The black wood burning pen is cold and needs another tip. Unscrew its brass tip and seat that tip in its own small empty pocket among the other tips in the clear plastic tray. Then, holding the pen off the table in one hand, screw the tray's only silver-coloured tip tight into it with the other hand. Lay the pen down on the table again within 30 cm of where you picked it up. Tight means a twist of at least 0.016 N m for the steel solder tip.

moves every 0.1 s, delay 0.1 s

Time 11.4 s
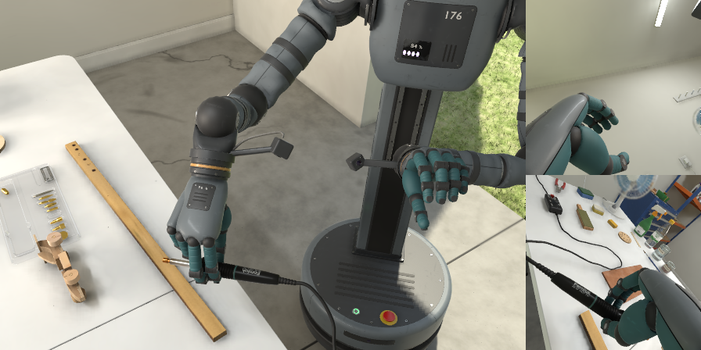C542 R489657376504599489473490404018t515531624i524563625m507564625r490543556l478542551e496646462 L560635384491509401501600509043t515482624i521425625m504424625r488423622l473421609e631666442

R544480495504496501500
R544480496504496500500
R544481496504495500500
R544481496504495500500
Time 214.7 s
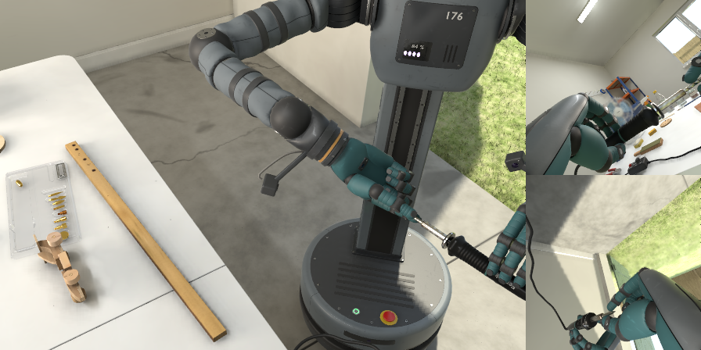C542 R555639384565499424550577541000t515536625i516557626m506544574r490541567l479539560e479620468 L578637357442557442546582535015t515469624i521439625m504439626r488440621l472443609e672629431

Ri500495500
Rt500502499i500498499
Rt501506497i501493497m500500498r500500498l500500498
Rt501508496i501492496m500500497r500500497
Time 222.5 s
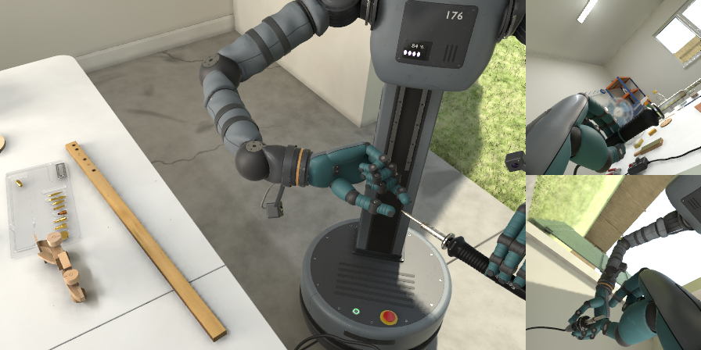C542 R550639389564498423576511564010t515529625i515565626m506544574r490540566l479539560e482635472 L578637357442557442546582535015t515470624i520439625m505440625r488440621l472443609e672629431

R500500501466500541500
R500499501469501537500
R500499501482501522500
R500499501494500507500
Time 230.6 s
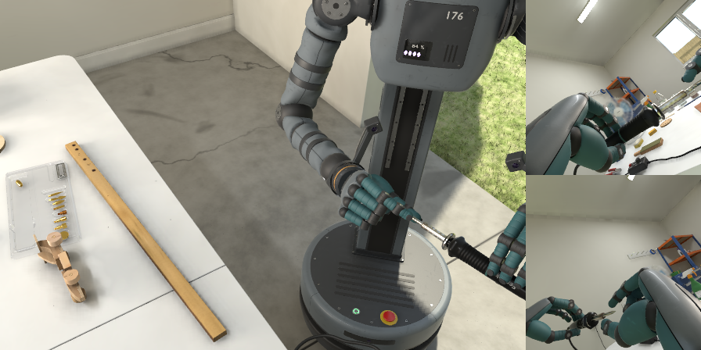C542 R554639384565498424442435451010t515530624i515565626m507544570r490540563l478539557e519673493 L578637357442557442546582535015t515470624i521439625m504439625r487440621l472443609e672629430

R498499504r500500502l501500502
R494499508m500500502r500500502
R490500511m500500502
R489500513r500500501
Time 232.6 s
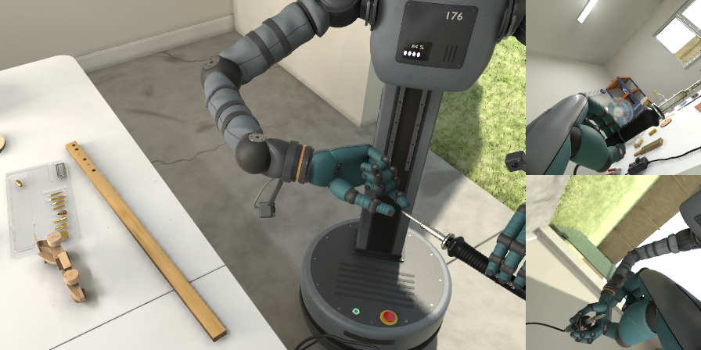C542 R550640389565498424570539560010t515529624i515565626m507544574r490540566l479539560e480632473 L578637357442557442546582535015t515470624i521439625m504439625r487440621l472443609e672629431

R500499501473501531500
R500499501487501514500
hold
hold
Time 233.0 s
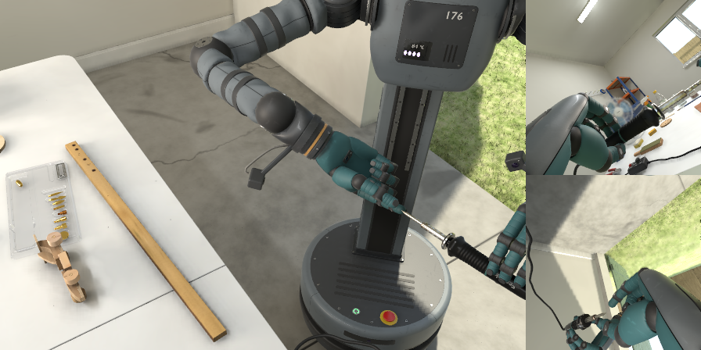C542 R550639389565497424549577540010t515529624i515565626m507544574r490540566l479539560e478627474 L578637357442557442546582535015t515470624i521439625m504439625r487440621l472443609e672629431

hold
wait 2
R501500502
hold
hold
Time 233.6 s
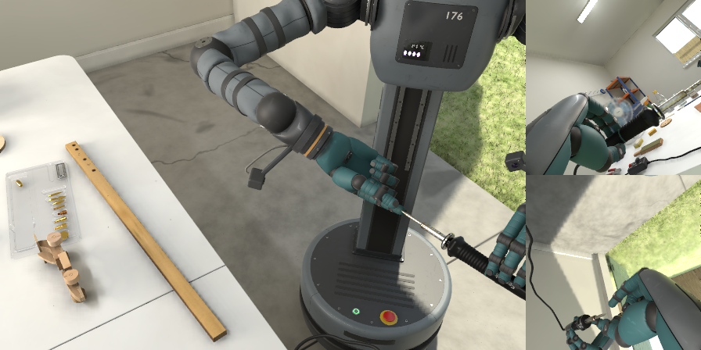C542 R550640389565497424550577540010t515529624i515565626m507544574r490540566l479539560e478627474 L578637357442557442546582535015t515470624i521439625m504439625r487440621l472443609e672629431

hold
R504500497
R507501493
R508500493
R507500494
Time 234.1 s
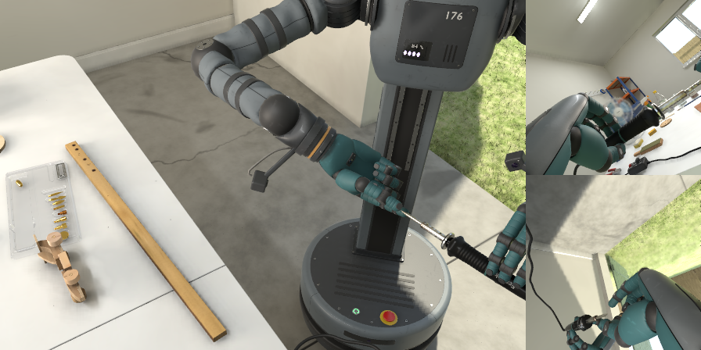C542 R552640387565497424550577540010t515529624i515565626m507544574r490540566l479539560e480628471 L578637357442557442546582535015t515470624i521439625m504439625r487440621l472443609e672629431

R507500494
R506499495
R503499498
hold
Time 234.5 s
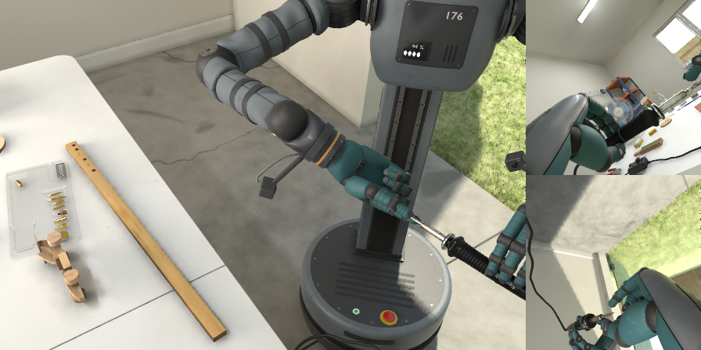C542 R554640384565497424550577540010t515529624i515565626m507544574r490540566l479539560e481628469 L578637357442557442546582535015t515470624i521439625m504439625r487440621l472443609e672629431

hold
R500500501t500502500i500495499
Rt500504500i500493499
Rt500504500
Rt500504500i500496500
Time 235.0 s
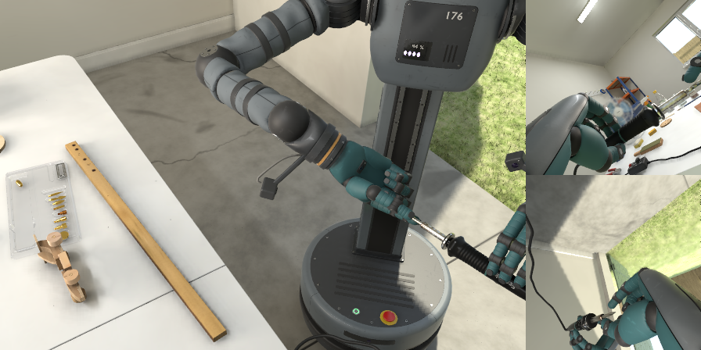C542 R554640384565497424550577540006t515531624i515561625m507544574r490540566l479539560e481628468 L578637357442557442546582535015t515470624i521439625m504439625r487440621l472443609e672629431

Rt500504500i500496500
Rt500504500i500496500
Rt500504500i501496500
Rt500504500i501496500
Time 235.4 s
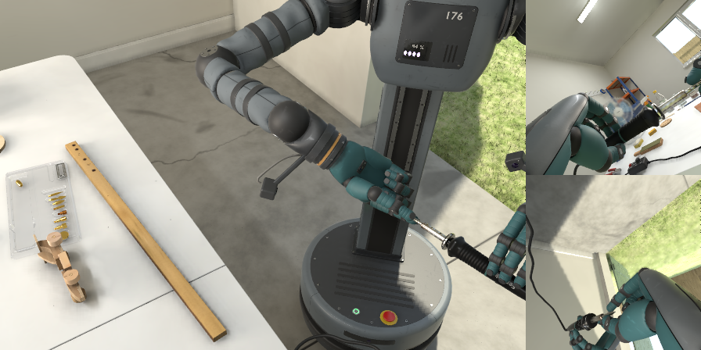C542 R554640384565497424550577540000t515536624i516556625m507544574r490540566l479539560e481628468 L578637357442557442546582535015t515470624i521439625m504439625r487440621l472443609e672629431

Rt500501500i500497500
Rt500505498i500495498m500500499r500500499l500500499
Rt501508497i501492497m500500497r500500497l500500497
Rl501500497
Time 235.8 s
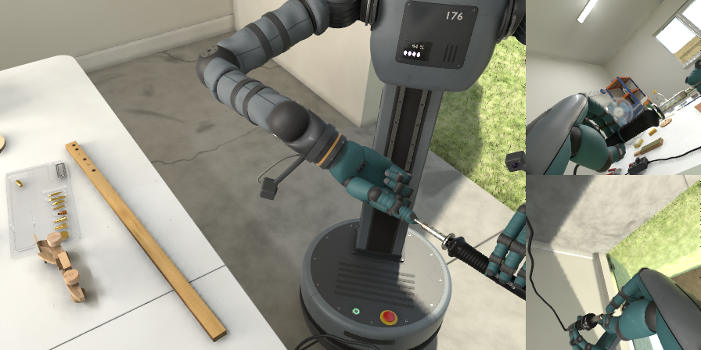C542 R554640384565497424550577540000t515537624i516553626m507544574r490540565l479539559e481628468 L578637357442557442546582535015t515470624i521439625m504439625r487440621l472443609e672629431

Rt501509497i501492497m500500497r500500497
Rm500500497r500500497l501501497
Rm500500497
Rm500500497r500500497
Rm500500497r500501497l500500498
R500499501
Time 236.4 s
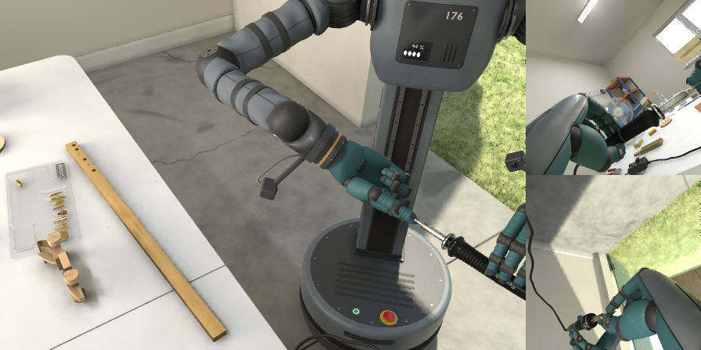C542 R554640384565497424550577540000t515538624i516553625m507544567r490541560l479540554e481628468 L578637357442557442546582535015t515470624i521439625m504439625r487440621l472443609e672629431

Rm500500497r500501497l500500498
hold
R500499501
Rm500501498r500501499l500501499
hold
R500500501501500498500
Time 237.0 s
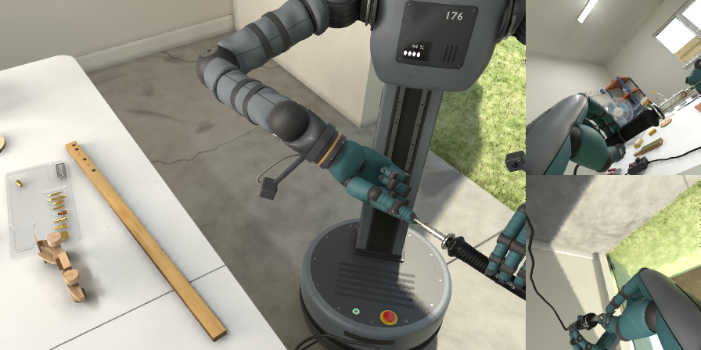C542 R554640384565497424550577540000t515538624i516553625m507544564r490542557l478541551e481628468 L578637357442557442546582535015t515470624i521439625m504439625r487440621l472443609e672629431

R500499501504500494500
R500499502509500490500
R500500501513500485500
R500500501518499479500
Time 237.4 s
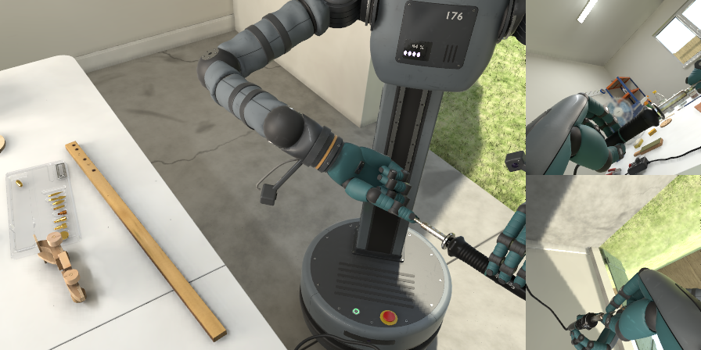C542 R554640384565497424560563549000t515538624i516553625m507545563r490542556l478541551e482631468 L578637357442557442546582535015t515470624i521439625m504439625r487440621l472443609e672629431

R500500501522499474500
R500499501525499471500
R500499502526499469500
R500500502525499469500
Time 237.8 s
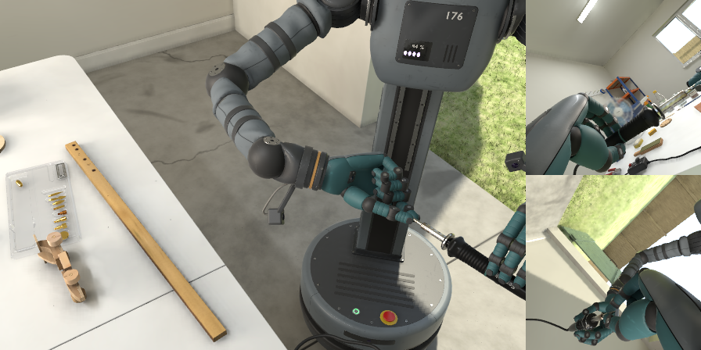C542 R554640384565497424575518564000t515538624i516553625m507545563r490542556l478541551e486636467 L578637357442557442546582535015t515470624i521439625m504439625r487440621l472443609e672629431

R500500501525499470500
R500499501526499470500
R501499501526499469500
R501500501526499469500
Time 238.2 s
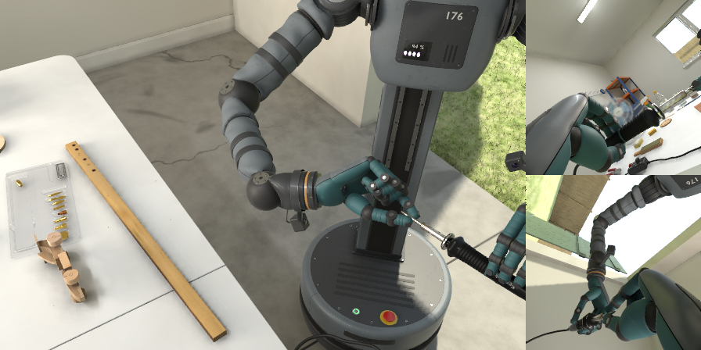C542 R554640384565497424568458560000t515538624i516553625m507545563r490542556l478541551e491645467 L578637357442557442546582535015t515470624i521439625m504439625r487440621l472443609e672629431

R500500502526499470500
R500500502525499470500e510516510
R500499501525499470500
R500499501526499470500
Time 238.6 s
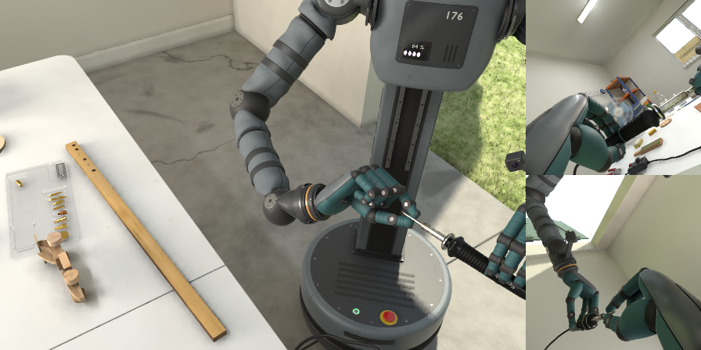C542 R554640384565497424531410530000t515538624i516553625m507545563r490542556l478541551e497655473 L578637357442557442546582535015t515470624i521439625m504439625r487440621l472443609e672629431

R500499502526499470500
R500500502526499470500
R500500501525499470500
R500499501525500470500t503509498r499501499l500501500
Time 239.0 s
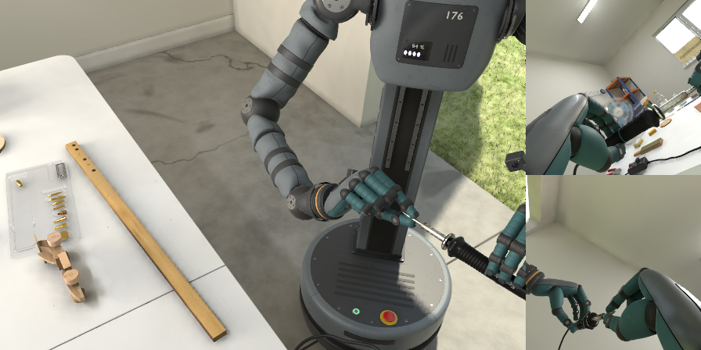C542 R554640384566497425485402491000t515538624i516553625m507545563r490542556l478541551e503663482 L578637357442557442546582535015t515470624i521439625m504439625r487440621l472443609e672629431

R500499501526500469500
R500500502525499471500
R500500502521499476500
R500500501517499480500
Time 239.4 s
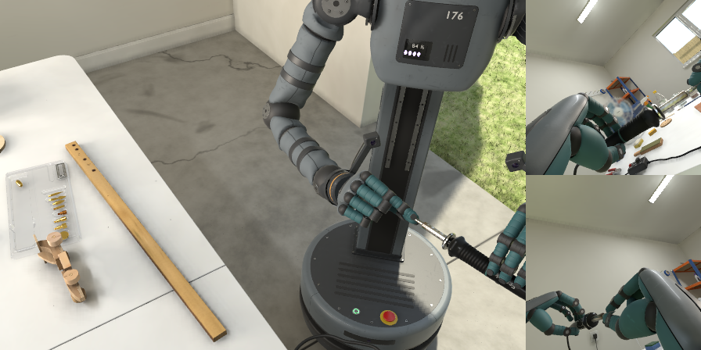C542 R554640384565497424450423460000t515538625i516553625m507545563r489543556l478542551e512670489 L578637357442557442546582535015t515470624i521439625m504439625r487440621l472443609e672629431

R499500501512500485500 Lt504480493r500501500
R499500501508500491500
R499500501504500496500
hold
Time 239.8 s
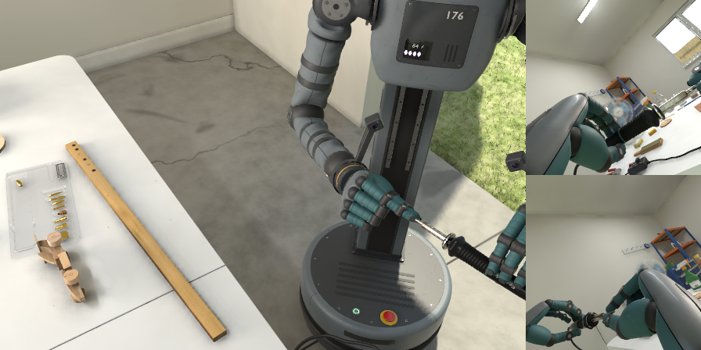C542 R554640384565497424437442448000t515538625i516553625m507545563r489543556l478542551e527675495 L578637357442557442546582535015t515470624i521439625m504439626r487440622l472443609e672629430

hold
Rt501507498i501493498
R500499502t501503499i501497499
Rt500499500i500500499
Ri500501500
Rt500498500i499502500
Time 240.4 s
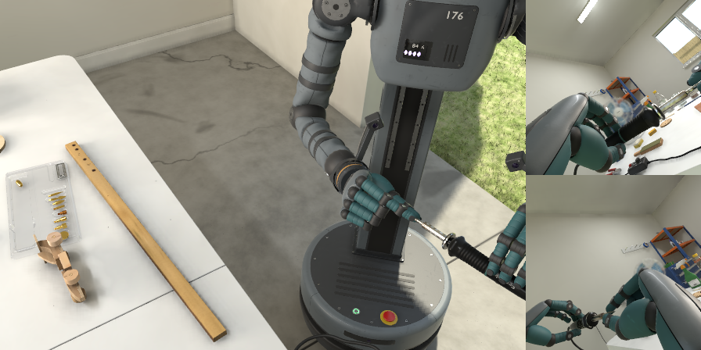C542 R554640384565497424437442448000t515537625i516554625m507545563r489543556l478542551e527675495 L578637357442557442546582535015t515470624i521439625m504439626r487440622l472443609e672629430

Rt500498500i499502500
Rt500496500i499505500m500500501r500500501
Rt500493500i499509500m500501504r500499502l500500503
Rm500500505r500498506l501498505
Rm500499508r500499504l501498506
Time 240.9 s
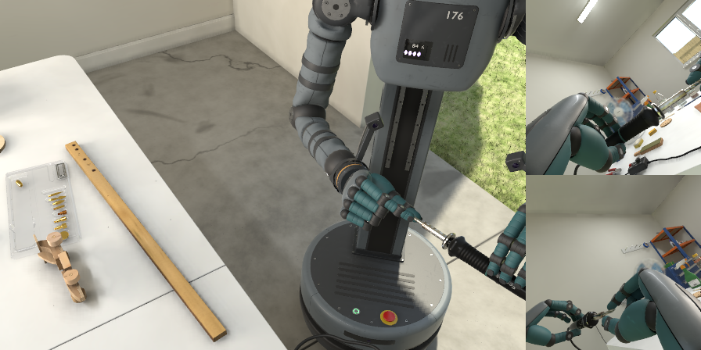C542 R554640384565497424437442448007t515532625i515561626m507545565r490542557l478542553e527675495 L578637357442557442546582535015t516469624i521439625m504439625r487440622l472443609e672629431

Rr501497504
Rm500500502r501498504
Rm499500502l500500502
R496500505r500500502
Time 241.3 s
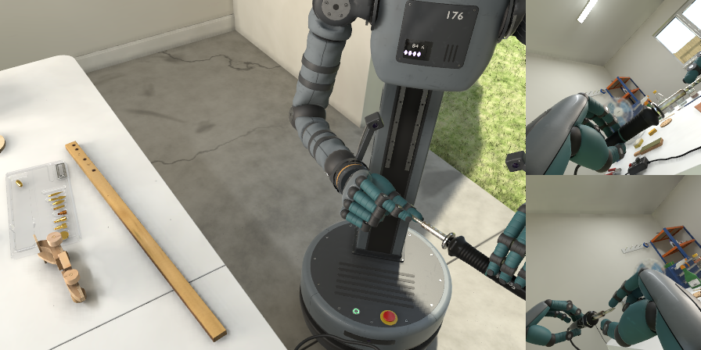C542 R554640384565497424437442448011t515529625i515565626m507544571r491539563l479540558e527675495 L578637357442557442546582535015t516469624i521439625m504439625r487440622l472443609e672629431

R492500510r500501501 Lt502480493r501502500
R490499512m500500502r499501502l501499501
R490500512
R493500509
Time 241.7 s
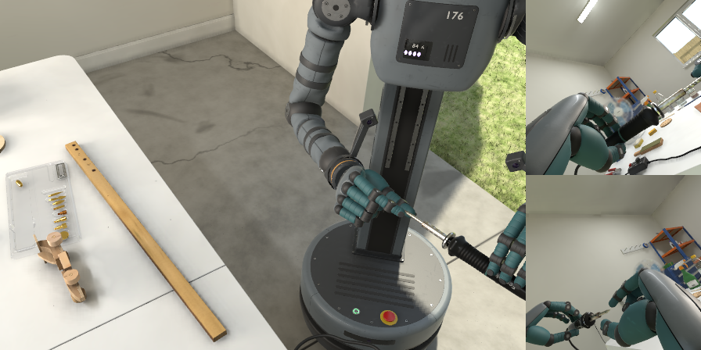C542 R551640388565497424437442448011t515529625i515565626m506544574r490540566l479539559e523674499 L578637357442557442546582535015t515469624i521439625m504439626r488440622l472443609e672629431

hold
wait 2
Ri500501500
Rt500493501i500509502m500500508 Lr500503499
Rt500479502i502522502m499505527
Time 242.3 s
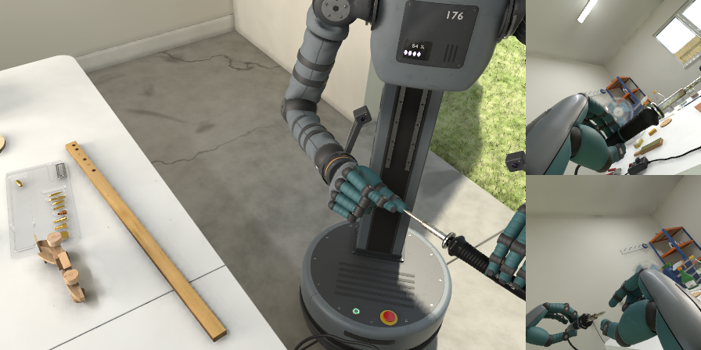C542 R550640389565497424437442448011t515529625i515565626m506544574r490540566l479539560e522674500 L578637357442557442546582535015t515469624i521439625m504439626r488440622l472443609e672629430

Rt500468500i505532500m499531545
Rt500468498i505528498m499553541
Rt500477497i503518497m501550523
Ri504509497m501532504
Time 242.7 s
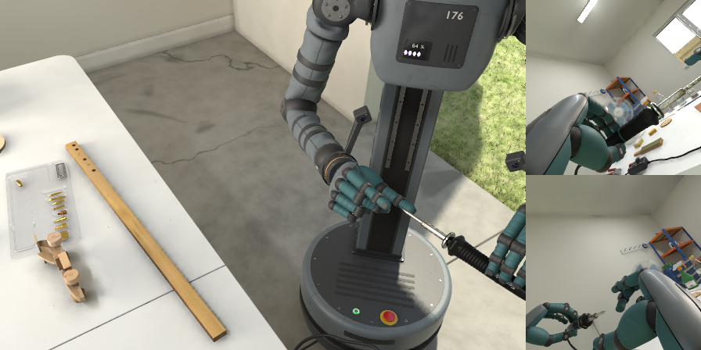C542 R550640389565497424437442448069t515499626i520597627m506570620r490540566l479539560e522674500 L578637357442557442546582535015t515469624i521439625m504439625r488441622l472443609e672629430

Rm501517500
hold
R500499501499500501500t500502501i501494501m500495500
R499499501494500507500t500508502i500488502m500489500
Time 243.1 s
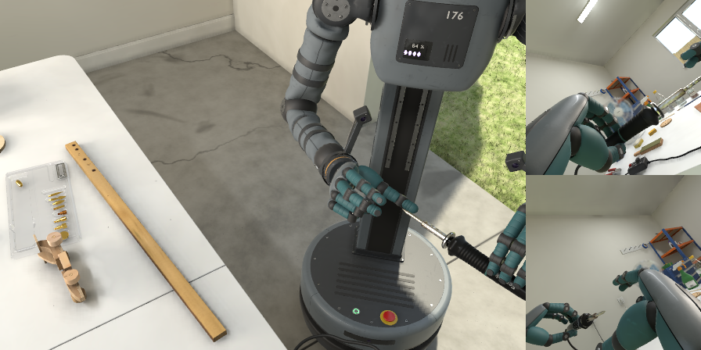C542 R550640389565497424437442448096t515488623i523606624m506605626r490540566l479539560e522674500 L578637357442557442546582535015t515469624i521439625m504439625r488441622l472443609e672629430

R497499502489501514500t500513501i500484501m500489499
R486498506493504514500t500513501i500487500m500489500
R473494510499508513500i500489500m500488500
R463489512504512516500i500488500m500488500
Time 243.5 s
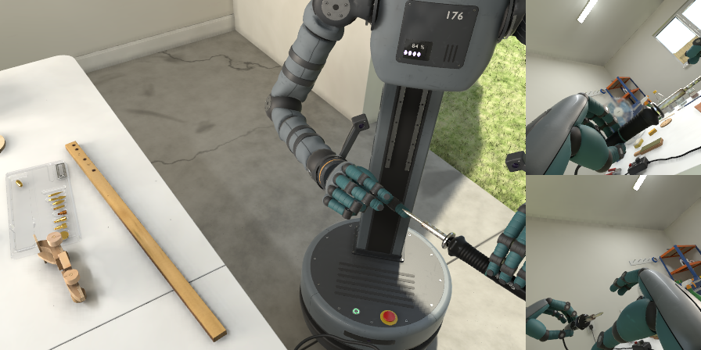C542 R547640390563500422446428456077t515499626i523589625m506593625r490540566l479539560e513671499 L578637357442557442546582535015t515469624i521439625m504439625r488441622l472443609e672629430

R457487511506515521500t500502498i500488500m500488500
R461486507507515523500t500507499i500488500m500488500
R469486500508515523500t500510500i500488500m500488500 L499500501499499501500
R480486493509514524500t500511500i500495500m500490500 L494499505496494502500e495508499
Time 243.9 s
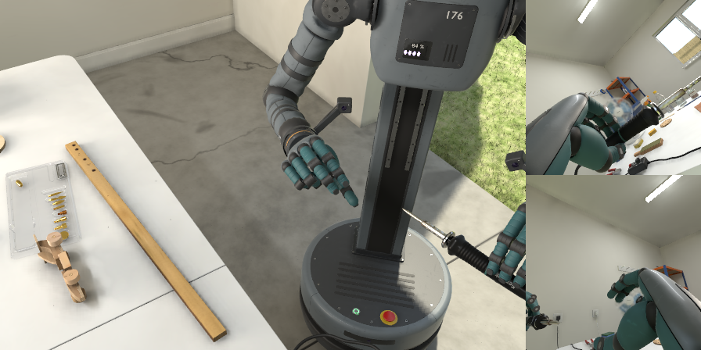C542 R530635393543522413461417460055t515506625i524575625m506577625r490540566l479539560e512670506 L578637358442557442546582535015t515469624i521439625m504439625r488441622l472443609e672629431

R489487487510513524500t500511500i500495500m500495500 L489498509493489504500e491513498
R498487481511513523500t500511500m500497500 L486497511492487505500t501480494e486519498
R506488476512512522500t500511500 L486498511491486505500
R510490477511509518500t500503499i500497499m500497499r500500499l500500499e506492453 L487498510491485504500
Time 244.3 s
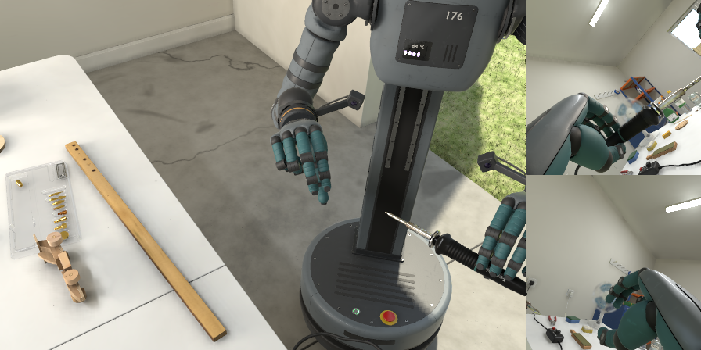C542 R523630387512546412483414452033t515519625i524567626m506568625r490540566l479539560e518672492 L574636360448549430537587533015t515470624i521439625m504439625r488441622l472443609e669635430

R510493482508506513500t500502500i500500499m500499500l500500499e499490465 L487498510491486505500
R506496491504503507500t500502500i500499500l500501500e498494481 L486497511491486505500
Rt500507499i500498500m500499500r500500499l500500499 L486498511491486505500
Rt500502500i500501501m500501500r500500501l500500501 L485498510491486504500
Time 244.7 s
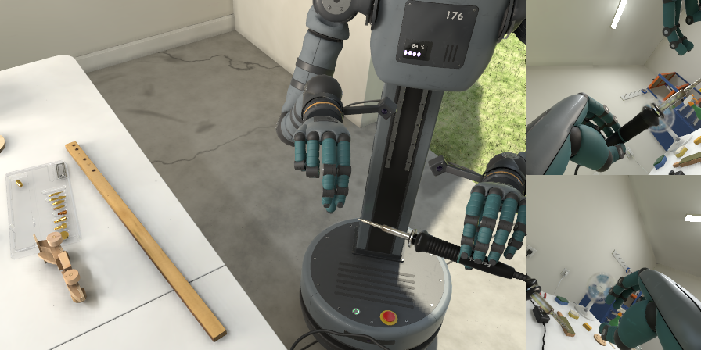C542 R526627379493557418496418443027t515525624i524566625m506566625r490540565l479539559e519669476 L569635363462534414523593527016t515470624i521439625m504439625r488441622l472443609e658646430

L485498510492486504500
Ri500502500m500501500 L486497509492486505500
L486498509491486505500
L486498510491486505500
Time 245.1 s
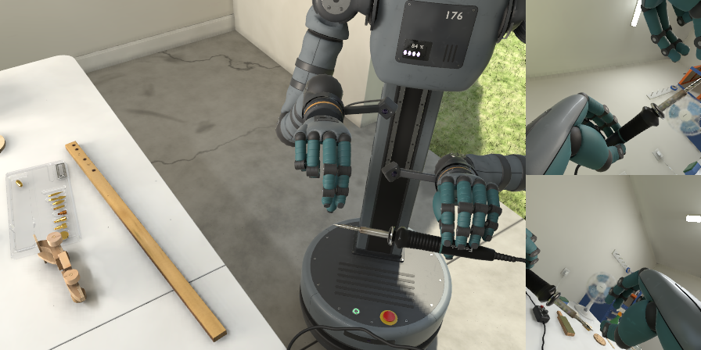C542 R526628379493557418496418443025t515527624i524566625m506567625r490540566l478539560e519669476 L562633367482519403510598517015t515470624i521439625m504439625r488441622l472443609e637657431

L487498509492487505500e463503499
L492498506495492503500e478497497
hold
hold
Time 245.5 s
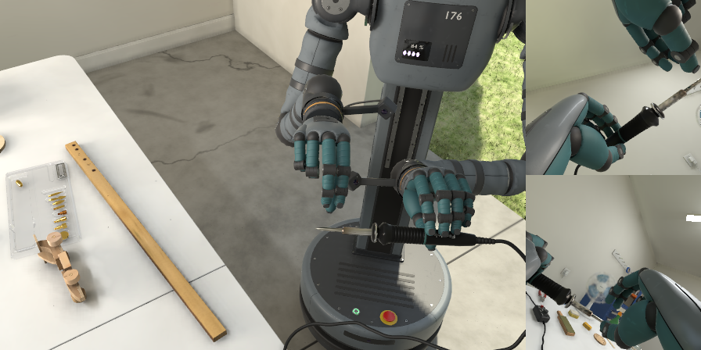C542 R525628379493557418495418443025t515527624i524567625m506567625r490540566l478539560e519669477 L558632370497508400503600508015t515470624i521439625m504439625r488441622l472443609e627657431

L502499501500500500500
L501499501
hold
hold
hold
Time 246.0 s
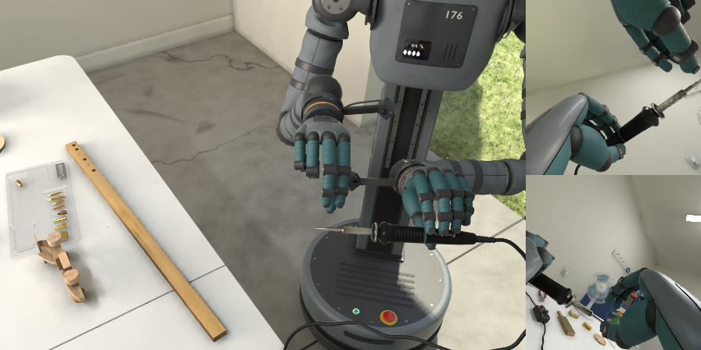C542 R525628379493557418495418443025t515527624i524567625m506567625r490540566l478539560e519669477 L558632370497508400503600508015t515470624i521439625m504439625r488441622l472443609e627657431

hold
R502499501 L502499500
hold
L502499501
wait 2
R500505495
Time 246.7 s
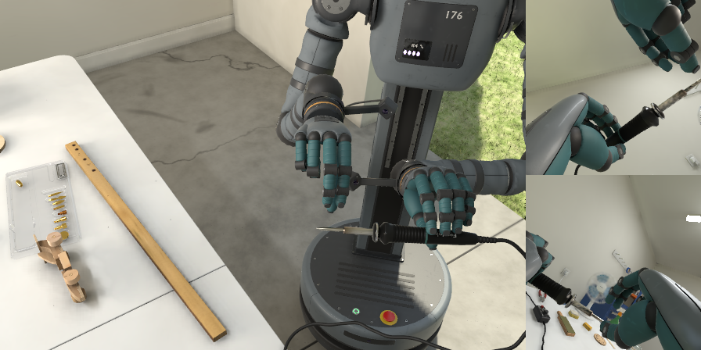C542 R526627380493557418496418443025t515527624i524567625m506567625r490540566l478539560e519669477 L558632370497508400503600508015t515470624i521439625m504439625r488441622l472443609e628657431

R499509490500500499500t500503500i500498500m500498500
R499510489t500504499i500499500m500499500r500500499l501500499
R499508490t501508498i500497499m500497499r500500497l501500497e497499498
R499507492t500501500i500501500m501500500r500501500l501500500e493498498
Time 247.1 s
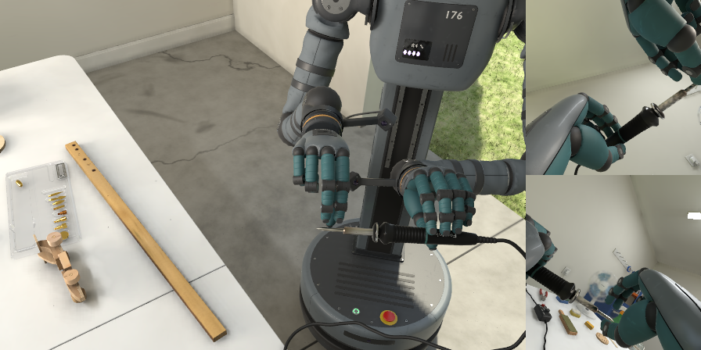C542 R525631375494557418495418443021t515530624i524565625m506566625r490540566l479539560e520669476 L558632370497509400503600508015t515470624i521439625m504439625r488441622l472443609e628657431

R499505494500501500500t500503500i500499500m500498500r500501500l500500499e494498498
R501502496t500506499i500497500m500497499r500501498l500501498e497498498
R501500499t500498501i500499501m500499501r500500501l500500501e499499498
Rm500500501 Lt503479493i499510497m500505498r500503499
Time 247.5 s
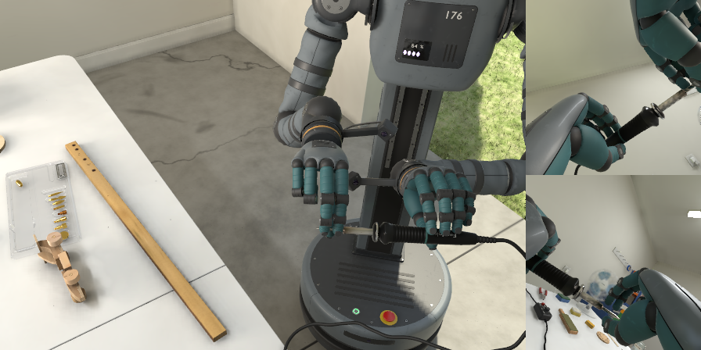C542 R525633372493557418494418443013t515535623i524563625m506563624r490541564l479540558e518668476 L558632370497508400503600508015t515470624i521439625m504439625r488441622l472443609e628657431

Ri500501500m500501501r500500502l500500502
Rl500500501
hold
Rt500502500i500499500m500499500
R501498501t500504499i500499500
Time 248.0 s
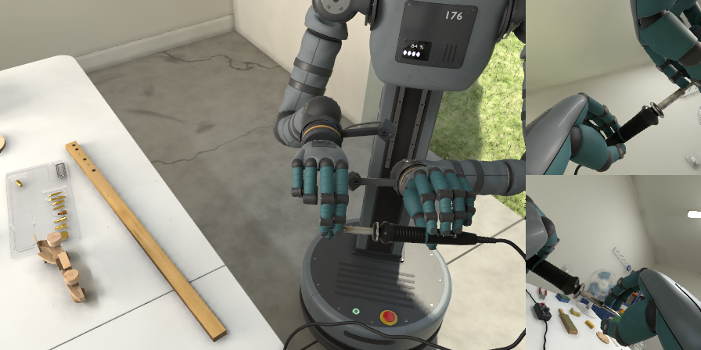C542 R525633372493557418494418443019t515530625i524564625m506564625r490541566l478539560e518668476 L558632370497509400503600508015t515469624i521439626m504439626r488441622l472443609e628657431

R501497501t500508498i500498500m500497499r500500498l501500498
Rt500501500i500498500m500498500r500499500l501500500
R500499501t500502500i500499500m500498500
Rt500497501m500500501r500500501l500500501
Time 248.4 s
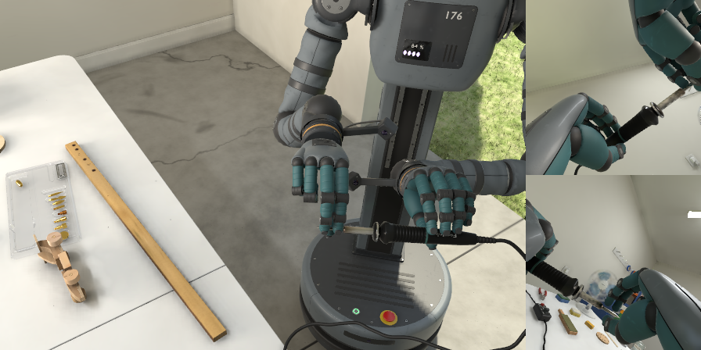C542 R525633372493557418494418443012t515535624i524562625m506561625r490540566l479539559e518668475 L558632370497508400503600508015t515469624i521439626m504439626r488441622l472443609e628657431

Rt500503500i500496500m500495500
Rt500504500m500495500
Ri500496500m500494499
Rt500504500i500495500m500494500
Rt500504500m500495500
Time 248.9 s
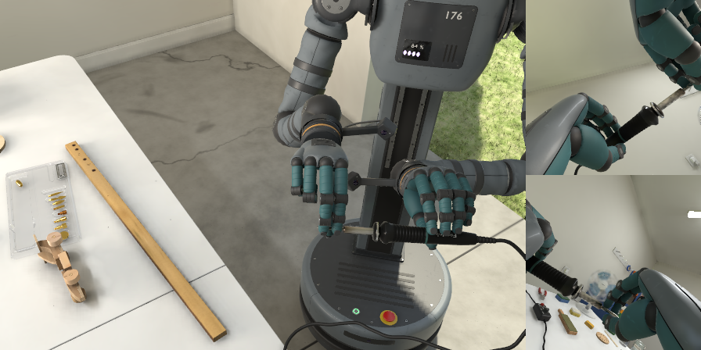C542 R524633372493557418494418443005t515537624i524558625m506556625r490540566l479539560e517668475 L558632370497508400503600508015t515469624i521439626m504439626r488441622l472443609e628657431

Rt500499500i500495500m500501500
Rt500501500i500497500m500498499
Rt500506498i499498499m499496498r500500499l500500499
Rt501512496i499497498m499493497r500500497l500500497 Lt502480493r500504499
